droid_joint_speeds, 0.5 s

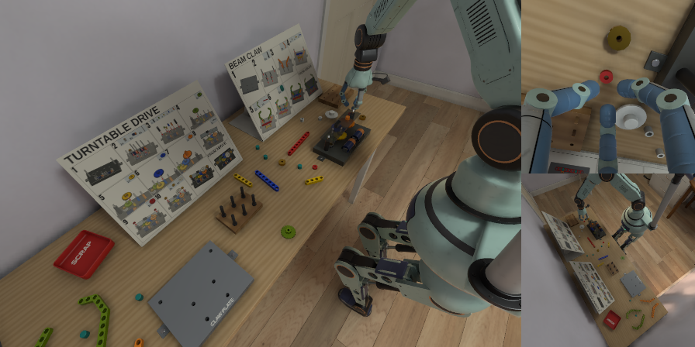R joints 34 34 102 10 35 -118, 388 -289 773, 0 0 -100, 25 97 0, 22, tips 0 -19 146, 17 10 147, -17 9 147. Torso joints 193. Base. Camera 95 562 1355, 46 -46 -76, -76 -65 -6

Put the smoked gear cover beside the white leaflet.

[-0.19, -0.47, 0.32, -0.06, 0.13, -0.01, 0.84, 0.000, 0.000, 0.000, 0.000, 0.000, 0.000, 0.000, 0.000, 0.000, 0.000, 0.000, 0.000, 0.000]
